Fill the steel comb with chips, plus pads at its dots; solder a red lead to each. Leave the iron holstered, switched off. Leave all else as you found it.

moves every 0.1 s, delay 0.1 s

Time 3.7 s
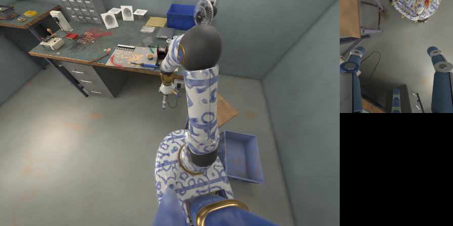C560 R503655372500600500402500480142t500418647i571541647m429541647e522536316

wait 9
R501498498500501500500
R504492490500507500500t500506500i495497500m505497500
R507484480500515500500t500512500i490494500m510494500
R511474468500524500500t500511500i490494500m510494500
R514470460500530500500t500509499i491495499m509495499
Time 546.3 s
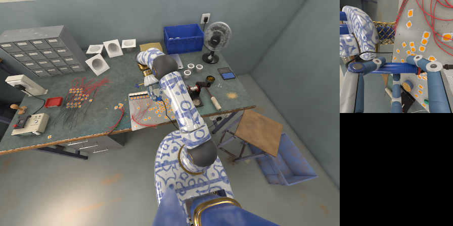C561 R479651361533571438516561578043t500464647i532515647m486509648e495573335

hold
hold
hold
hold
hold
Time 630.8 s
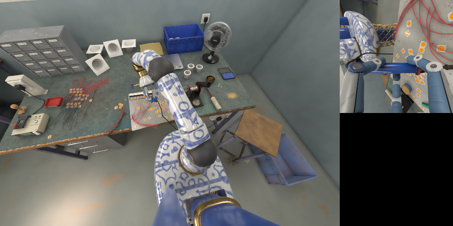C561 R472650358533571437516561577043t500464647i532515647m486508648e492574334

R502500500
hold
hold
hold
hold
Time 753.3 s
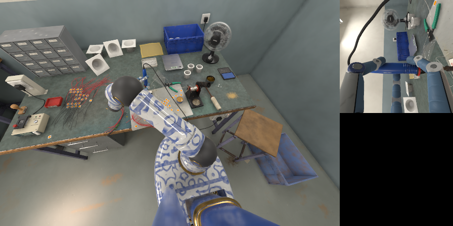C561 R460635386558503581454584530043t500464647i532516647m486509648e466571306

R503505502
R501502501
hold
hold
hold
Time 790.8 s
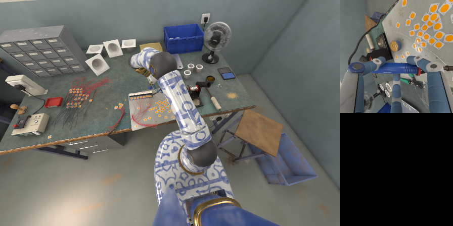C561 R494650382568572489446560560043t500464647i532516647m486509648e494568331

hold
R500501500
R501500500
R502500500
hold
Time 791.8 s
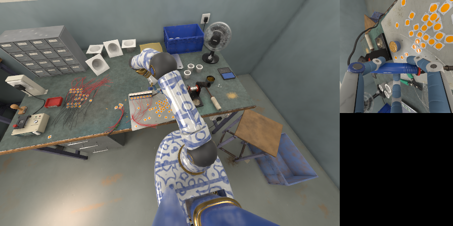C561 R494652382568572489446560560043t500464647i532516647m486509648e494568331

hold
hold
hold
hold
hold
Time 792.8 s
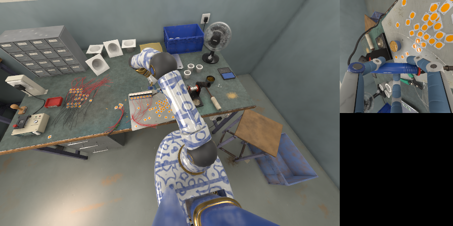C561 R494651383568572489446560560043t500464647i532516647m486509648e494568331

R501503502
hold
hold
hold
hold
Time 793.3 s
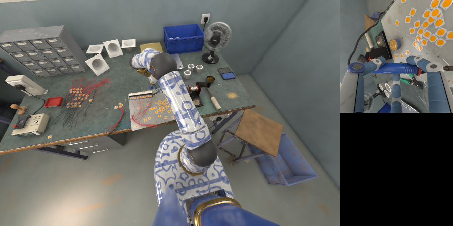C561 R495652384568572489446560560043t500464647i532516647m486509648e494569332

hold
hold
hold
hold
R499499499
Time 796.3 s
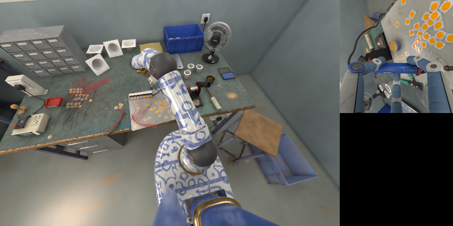C561 R494652383568572489446560560043t500464647i532516647m486509648e494568332

hold
hold
R501499499
hold
hold
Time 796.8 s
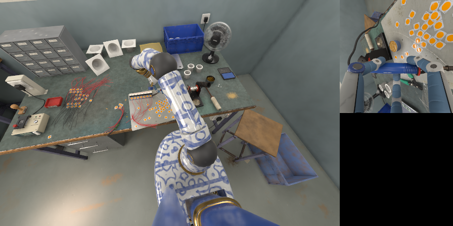C561 R494652382568572489446560560043t500464647i532516647m486509648e494568331

hold
hold
hold
hold
hold
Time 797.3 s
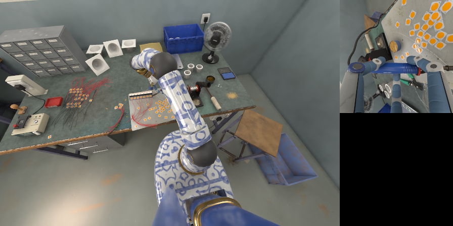C561 R494652382568572489446560560043t500464647i532516647m486509648e494568331

hold
hold
hold
hold
hold
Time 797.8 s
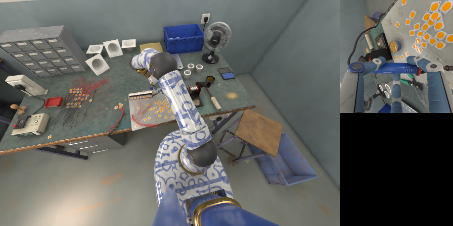C561 R494652382568572489446560560043t500464647i532516647m486509648e494568331

hold
hold
hold
hold
hold
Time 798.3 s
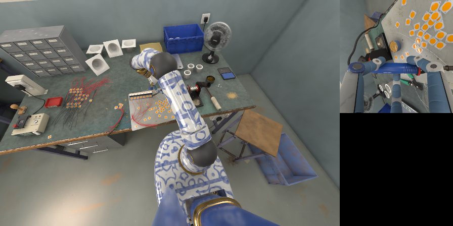C561 R494652382568572489446560560043t500464647i532516647m486509648e494568331

hold
hold
hold
hold
hold
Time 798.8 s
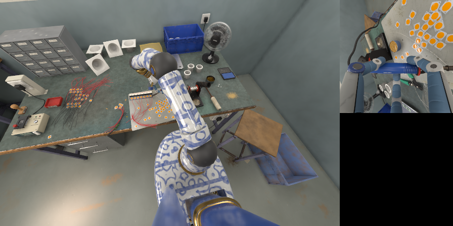C561 R494652382568572489446560560043t500464647i532516647m486509648e494568331

hold
hold
hold
hold
hold
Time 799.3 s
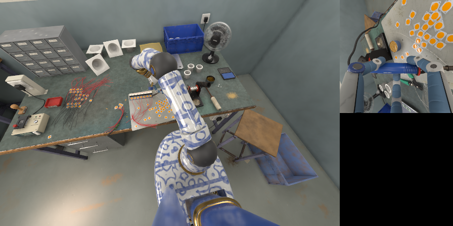C561 R494652382568572489446560560043t500464647i532516647m486509648e494568331

hold
hold
hold
R500497500
R501494500
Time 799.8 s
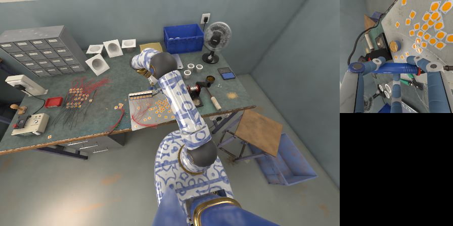C561 R494652382568572489446560560043t500464647i532516647m486509648e494568331

R504494501
R507496501
hold
R502499500
hold
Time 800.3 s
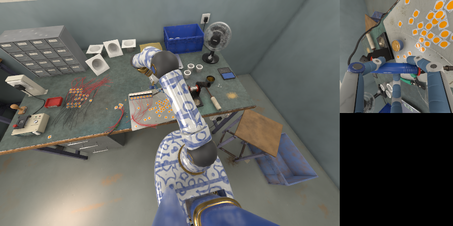C561 R496650383568572489446560560043t500464647i532516647m486509648e495566331

hold
hold
hold
hold
R499503499
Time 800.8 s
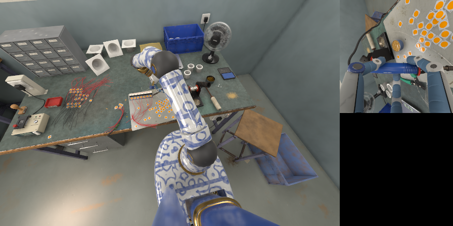C561 R496650383568572489446560560043t500464647i532516647m486509648e495566331

R499505499
R499505499
hold
R499501500
R499500500
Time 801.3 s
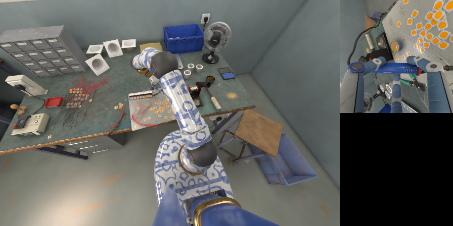C561 R496652382568572489446560559043t500464647i532516647m486509648e495567331

hold
R499499500
hold
R499500500
hold
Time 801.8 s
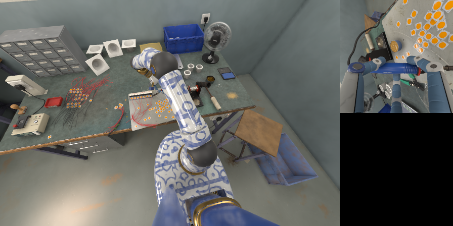C561 R496652383568572489446560560043t500464647i532516647m486509648e494567331

hold
hold
hold
hold
hold
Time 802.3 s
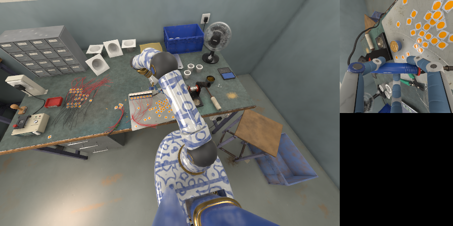C561 R495652382568572489446560560043t500464647i532516647m486509648e494567331

hold
hold
R499499499
hold
hold
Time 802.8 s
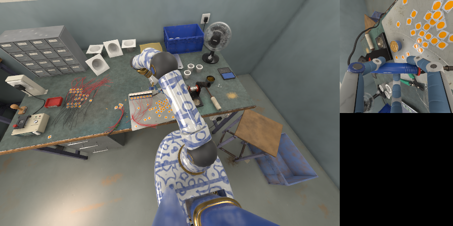C561 R495652382568572489446560560043t500464647i532516647m486509648e494567331

hold
hold
hold
hold
hold
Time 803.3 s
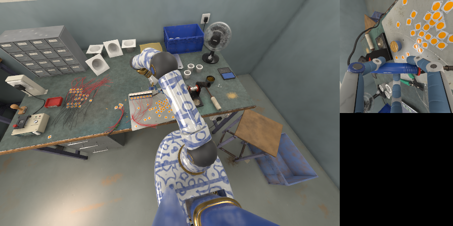C561 R495652382568572489446560560043t500464647i532516647m486509648e494567331

R500498500
R500497500
R498497502
R497499503
R497501502
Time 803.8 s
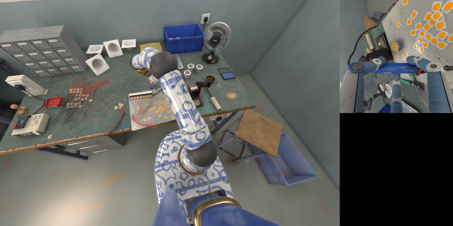C561 R495651383568572489446560560043t500464647i532516647m486509648e494567331

R499502500
hold
hold
hold
R500500500
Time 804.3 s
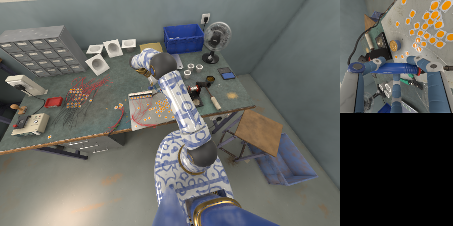C561 R494651383568572489446560560043t500464647i532516647m486509648e494568332

hold
hold
hold
R501500500
hold
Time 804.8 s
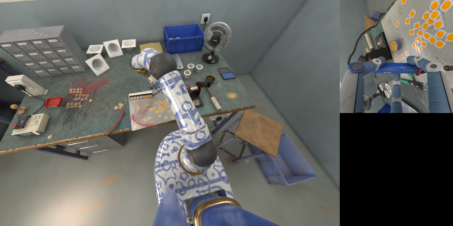C561 R494652383568572489446560560043t500464647i532516647m486509648e494568332

hold
R501500499
hold
hold
R500499500
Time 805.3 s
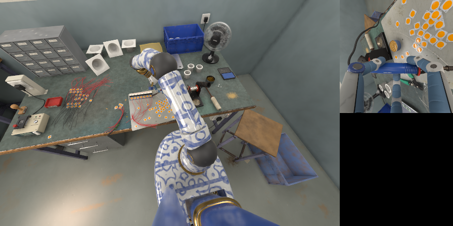C561 R495652383568572489446560559043t500464647i532516647m486509648e494568332

hold
hold
hold
hold
hold
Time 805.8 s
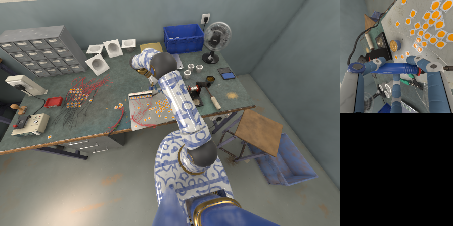C561 R495652383568572489446560560043t500464647i532516647m486509648e494568332

hold
hold
hold
hold
hold
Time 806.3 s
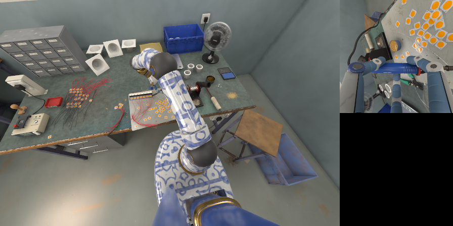C561 R495652383568572489446560560043t500464647i532516647m486509648e494568332

hold
hold
hold
hold
hold
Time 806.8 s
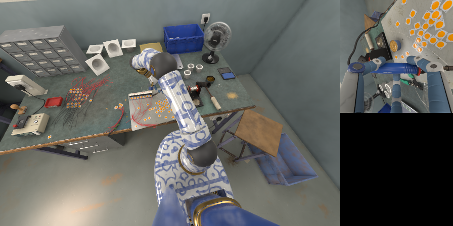C561 R495652383568572489446560560043t500464647i532516647m486509648e494568332

hold
hold
hold
hold
hold
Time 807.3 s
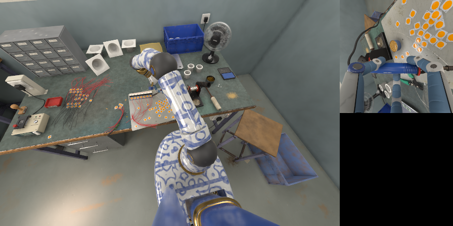C561 R495652383568572489446560560043t500464647i532516647m486509648e494568332

hold
hold
hold
hold
hold
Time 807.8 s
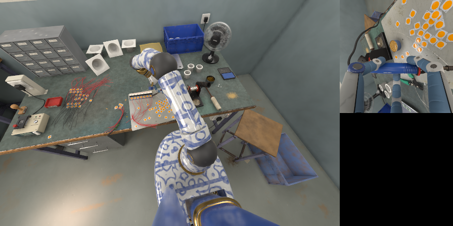C561 R495652383568572489446560560043t500464647i532516647m486509648e494568332

R500497500
R500494500
R503494500
R505496501
R504498501
